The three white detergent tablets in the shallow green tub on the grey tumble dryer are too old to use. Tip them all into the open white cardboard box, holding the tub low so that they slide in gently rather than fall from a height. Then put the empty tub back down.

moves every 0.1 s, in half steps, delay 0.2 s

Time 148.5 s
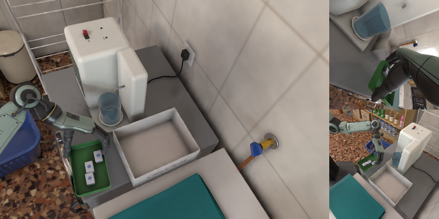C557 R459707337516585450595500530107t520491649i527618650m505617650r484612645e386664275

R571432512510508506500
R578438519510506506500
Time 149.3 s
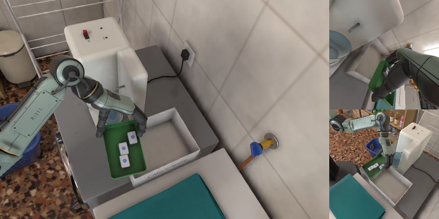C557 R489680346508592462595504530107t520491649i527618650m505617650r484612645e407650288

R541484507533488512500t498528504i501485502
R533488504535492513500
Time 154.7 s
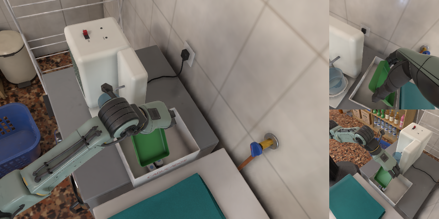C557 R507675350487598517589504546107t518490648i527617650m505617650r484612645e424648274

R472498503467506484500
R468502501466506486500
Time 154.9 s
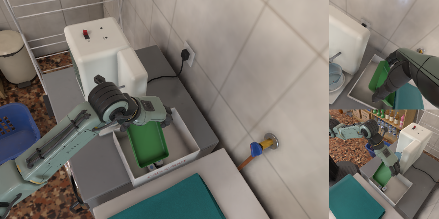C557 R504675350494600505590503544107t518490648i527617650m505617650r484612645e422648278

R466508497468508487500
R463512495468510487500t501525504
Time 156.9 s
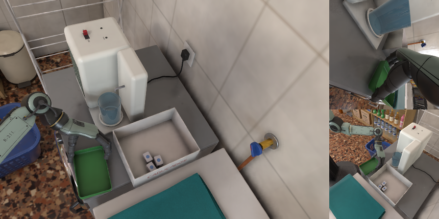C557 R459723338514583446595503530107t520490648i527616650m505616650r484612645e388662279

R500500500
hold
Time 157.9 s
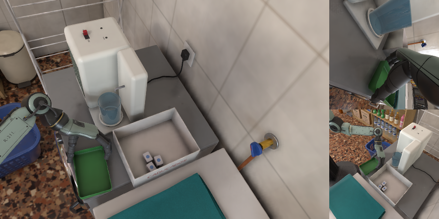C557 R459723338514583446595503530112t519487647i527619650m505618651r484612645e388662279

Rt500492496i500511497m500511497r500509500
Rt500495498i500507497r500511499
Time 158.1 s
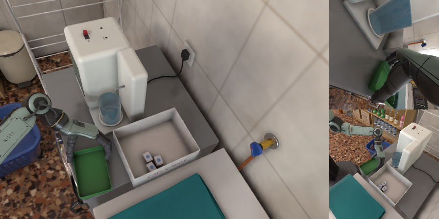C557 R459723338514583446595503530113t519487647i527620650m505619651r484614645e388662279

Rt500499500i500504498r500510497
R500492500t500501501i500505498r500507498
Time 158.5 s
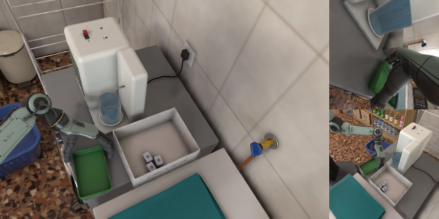C557 R459723338514583446595503530115t519480644i527626649m505630648r484628644e388662279

R498444496
R494430494
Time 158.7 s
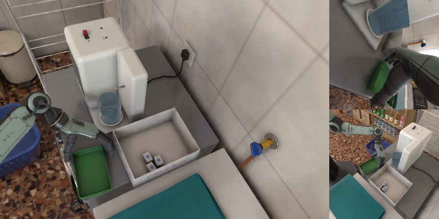C557 R459722338514583446595503530115t519481644i527628648m505630648r484631643e388662279

R492424490
R490422486
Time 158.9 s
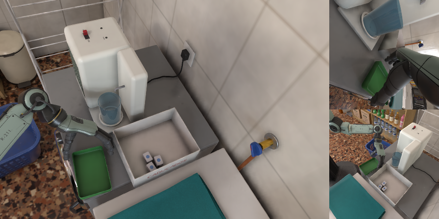C557 R459715338514583447595503530115t519482645i527631647m505630648r484631643e387663278

R487424483
R484432480
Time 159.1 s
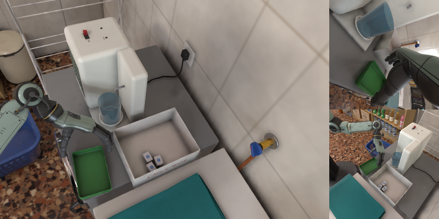C557 R458706337514584447595503531115t519482645i527631647m505630648r484631643e387663277

R484444480
R489462484
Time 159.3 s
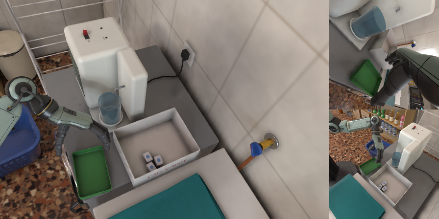C557 R457698335515584447595503531115t519482645i527631647m505630648r484631643e386664276

R492478490
R496490495
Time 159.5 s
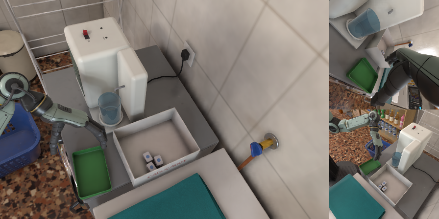C557 R455691333515584447595503531115t519482645i527631647m505630648r484631643e386664275

hold
hold
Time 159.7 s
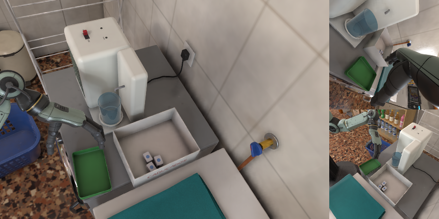C557 R454688332515583447595503531115t519482645i527631647m505630648r484631643e385664275

hold
hold
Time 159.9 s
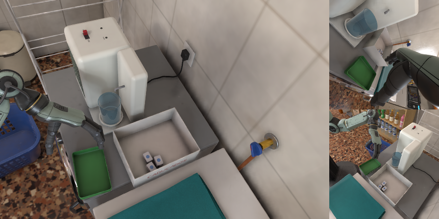C557 R454688332514583446595503530115t519482645i527631647m505630648r484631643e385664275

hold
hold
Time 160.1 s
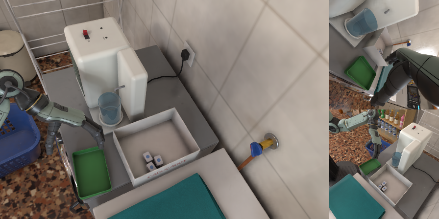C557 R454688332514583446595503530115t519482645i527631647m505630648r484631643e385664275

hold
hold
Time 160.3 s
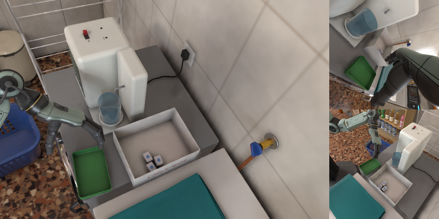C557 R454688332514583446595503530115t519482645i527631647m505630648r484631643e385664275

hold
hold
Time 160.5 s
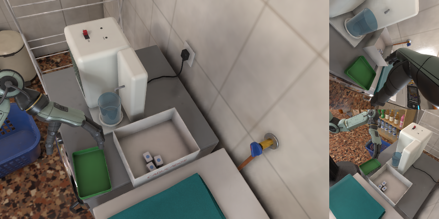C557 R454688332514583446595503530115t519482645i527631647m505630648r484631643e385664275

done
